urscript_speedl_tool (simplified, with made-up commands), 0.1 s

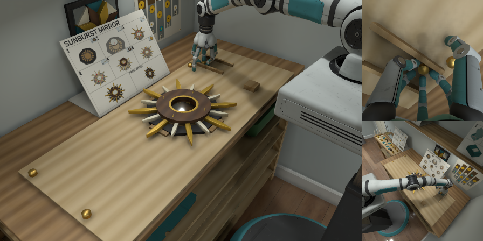R 113 715 1354, 0 100 0, -58 0 82, 32, tips 0 -24 147, 77 -25 147, 14 19 146, -14 19 146, -23 -8 147. Base. Camera 743, 0 62 78, 100 -1 0

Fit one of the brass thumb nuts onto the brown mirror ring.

speedl(in_tool([0.000, 0.000, 0.000, 0.00, 0.00, 0.00]), a=5)
rq_move(210)
set_thumb([0.000, 0.038, 0.001])
set_index([0.000, 0.000, 0.000])
set_middle([-0.023, -0.022, -0.001])
set_ring([0.021, -0.023, -0.001])
set_little([0.000, 0.000, 0.000])
set_base([0.000, 0.000, 0.00])
